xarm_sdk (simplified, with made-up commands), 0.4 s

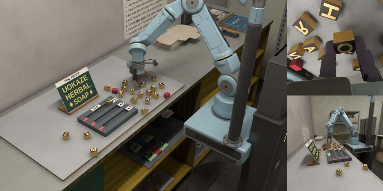R 482 178 73, -1 0 -100, 96 -28 -1, 26. Camera -496 1366 1064, 51 -64 -57, -78 -62 0
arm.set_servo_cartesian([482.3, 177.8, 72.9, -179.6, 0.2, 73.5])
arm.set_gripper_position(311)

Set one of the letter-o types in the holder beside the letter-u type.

arm.set_servo_cartesian([484.8, 245.5, 88.7, -179.8, 0.0, 78.9])
arm.set_gripper_position(0)
